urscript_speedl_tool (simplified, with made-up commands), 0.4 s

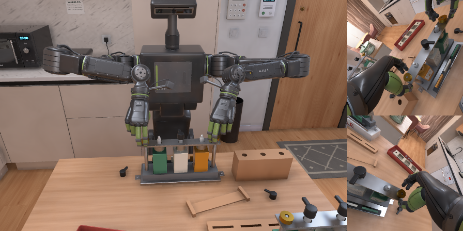R -102 486 737, 0 100 1, -4 1 -100, 39, tips 13 18 124, 24 73 125, 6 71 124, -10 41 59, -22 40 54. L 152 486 759, 0 100 0, 43 0 90, 41, tips 16 -19 124, 24 -75 126, 6 -75 125, -10 -40 60, -22 -41 54. Base. Camera 664, 0 47 88, 100 0 0

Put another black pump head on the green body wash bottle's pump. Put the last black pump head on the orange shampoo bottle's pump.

right: speedl(in_tool([-0.080, -0.004, -0.017, 0.00, 0.00, -0.27]), a=5)
right: rq_move(137)
right: set_thumb([0.000, 0.007, 0.000])
right: set_index([0.000, 0.000, 0.000])
right: set_middle([0.001, 0.005, 0.002])
right: set_ring([0.000, 0.000, 0.013])
right: set_little([-0.001, 0.000, 0.003])
left: speedl(in_tool([-0.084, -0.022, -0.041, 0.00, 0.00, -0.11]), a=5)
left: rq_move(137)
left: set_thumb([-0.003, -0.003, 0.000])
left: set_index([0.000, 0.000, 0.000])
left: set_middle([0.000, 0.004, 0.000])
left: set_ring([0.000, 0.000, 0.004])
left: set_little([-0.001, -0.001, 0.003])
set_base([0.000, 0.000, 0.000])
